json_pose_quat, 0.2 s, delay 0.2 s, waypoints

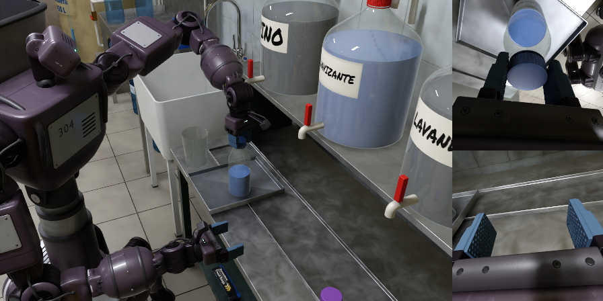R 560 92 841, 68 73 0, 73 -68 1, 94. L 465 424 964, 1 -1 -100, -43 -90 1, 47. Camera 900 -768 1750, -32 78 -55, 93 37 -1
{"right": {"position": [0.560, 0.092, 0.841], "rotation": [0.278, -0.648, -0.283, -0.650], "gripper": 0.094}, "left": {"position": [0.465, 0.424, 0.964], "rotation": [0.004, 0.976, -0.219, 0.005], "gripper": 0.047}}

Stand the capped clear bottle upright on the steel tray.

{"right": {"rotation": [0.280, -0.650, -0.280, -0.648]}, "left": {"position": [0.466, 0.424, 0.962], "rotation": [0.004, 0.977, -0.214, 0.005], "gripper": 0.037}}
